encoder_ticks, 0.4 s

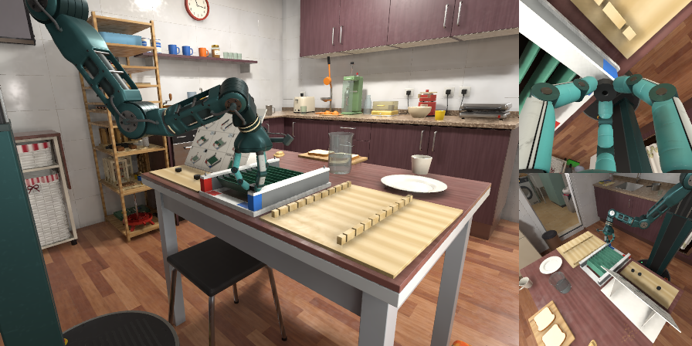R joints 54 28 81 37 -93 117, 408 -347 87, -1 0 -100, -96 -28 1, 22, tips 0 -20 152, 17 10 152, -17 10 152. Torso joints 695. Base. Camera -55 -935 322, 61 75 -26, 77 -64 -2
2668,2369,2970,2470,987,3379,22,0,-20,152,17,10,152,-17,10,152,695,0,0,2048

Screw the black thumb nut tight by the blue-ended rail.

2606,2293,3100,2175,1186,3915,20,0,-21,152,18,10,152,-18,10,152,695,0,0,2048
